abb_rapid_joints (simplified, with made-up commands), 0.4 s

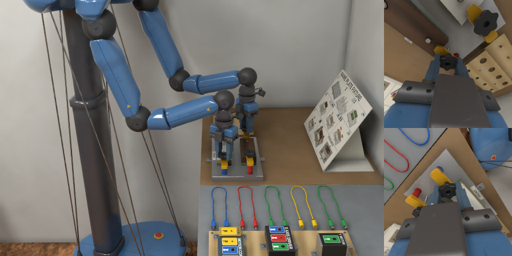R joints -14 11 98 0 -109 121, 484 -117 82, 0 0 -100, -95 30 0, 35. L joints -14 18 90 0 -108 -121, 529 105 94, 0 0 -100, -71 70 0, 35. Torso joints 773. Base. Camera 830 -1653 964, -26 86 -44, 96 28 -3
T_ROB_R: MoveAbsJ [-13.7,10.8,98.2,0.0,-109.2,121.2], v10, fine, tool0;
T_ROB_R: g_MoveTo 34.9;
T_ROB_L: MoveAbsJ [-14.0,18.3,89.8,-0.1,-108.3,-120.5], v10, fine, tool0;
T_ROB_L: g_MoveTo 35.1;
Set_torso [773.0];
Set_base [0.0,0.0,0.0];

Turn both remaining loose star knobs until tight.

T_ROB_R: MoveAbsJ [-13.6,10.7,98.4,0.2,-109.3,160.3], v10, fine, tool0;
T_ROB_R: g_MoveTo 24.7;
T_ROB_L: MoveAbsJ [-13.9,18.0,90.3,0.2,-108.0,-160.2], v10, fine, tool0;
T_ROB_L: g_MoveTo 24.7;
Set_base [0.1,-0.1,0.0];
